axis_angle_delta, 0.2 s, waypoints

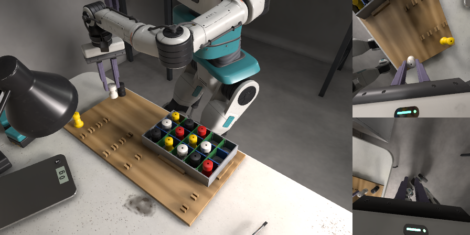R 319 -269 210, 0 0 -100, -84 -54 0, 24. L 458 29 97, 0 0 -100, 100 -3 0, 30. Base. Camera 637 828 669, -36 -64 -68, -87 49 -1

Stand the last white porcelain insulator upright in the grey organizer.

right position: 0.0 0.0 0.0
left position: -0.4 0.8 3.1; rotation: 0.39 0.89 -0.26 0.1; gripper: 2.0
base: 0.0 0.0 0.0
